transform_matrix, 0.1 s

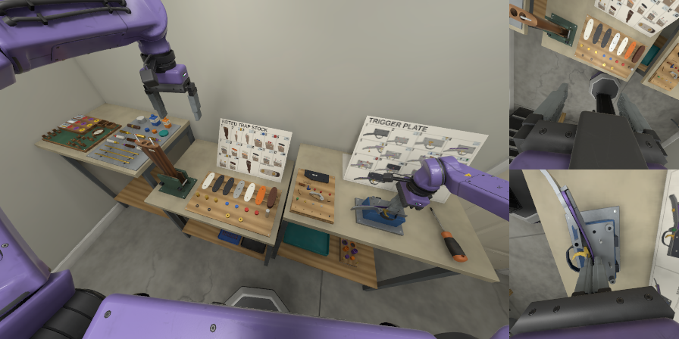R 474 -476 956, 0 0 -100, 99 -17 0, 5. L 545 263 1257, 0 0 -100, 0 -100 0, 94. Base. Camera 127 7 1530, 64 6 -77, 9 -100 0
right matrix: 0.170 0.985 -0.001 0.474 0.985 -0.170 0.001 -0.476 0.001 -0.001 -1.000 0.956; gripper: 0.005
left matrix: 1.000 0.000 0.000 0.545 0.000 -1.000 0.000 0.263 0.000 0.000 -1.000 1.257; gripper: 0.094
base: 0.000 0.000 0.000

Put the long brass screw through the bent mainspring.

right matrix: 0.170 0.985 -0.001 0.475 0.985 -0.170 0.001 -0.476 0.001 -0.002 -1.000 0.963; gripper: 0.007
